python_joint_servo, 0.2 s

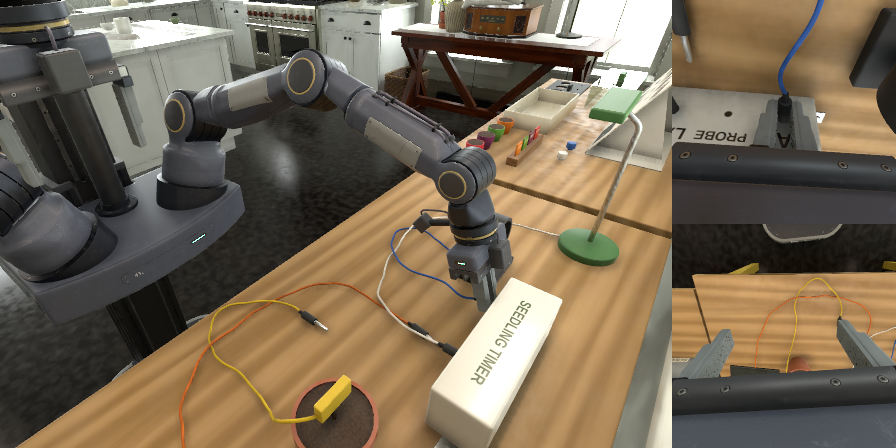R joints -18 6 16 92 -18 93 34, 353 -131 350, 0 0 -100, 0 100 0, 110. L joints 2 69 4 38 -26 55 2, 750 217 48, 34 -3 -94, 8 100 0, 12. Torso joints 525. Base. Camera 833 -281 529, -51 64 -58, 80 60 -3
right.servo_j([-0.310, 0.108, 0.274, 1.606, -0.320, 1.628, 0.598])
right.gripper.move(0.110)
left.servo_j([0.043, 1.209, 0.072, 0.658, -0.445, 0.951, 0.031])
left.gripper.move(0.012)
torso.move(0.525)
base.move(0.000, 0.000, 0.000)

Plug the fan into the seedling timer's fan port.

right.servo_j([-0.308, 0.114, 0.272, 1.601, -0.321, 1.628, 0.596])
left.servo_j([0.040, 1.261, 0.077, 0.557, -0.441, 0.984, 0.011])
left.gripper.move(0.000)
